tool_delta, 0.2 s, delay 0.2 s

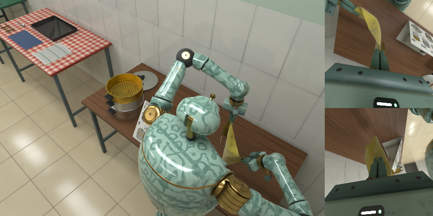R 423 1165 728, -41 75 52, -78 0 -62, 2. L 353 994 869, 2 100 -5, -89 4 46, 2. Base. Camera 1462, -1 72 69, 100 1 0

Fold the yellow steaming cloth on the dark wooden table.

R506514405500532501498 L531489495503501487502 B500500500
